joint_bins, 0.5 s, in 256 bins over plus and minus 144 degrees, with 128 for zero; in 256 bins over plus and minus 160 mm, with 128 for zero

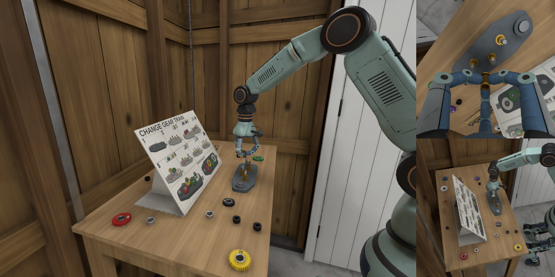R joints 6 17 96 2 55 -46, 478 -50 96, 0 1 -100, 78 63 1, 11, tips 0 -14 132, 12 7 132, -11 6 132. Torso joints 155. Base. Camera 84 626 404, 63 -72 -29, -76 -65 -2

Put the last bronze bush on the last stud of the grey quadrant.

134 131 122 129 131 122 0 128 128 128 128 128 128 128 128 128 128 128 128 128
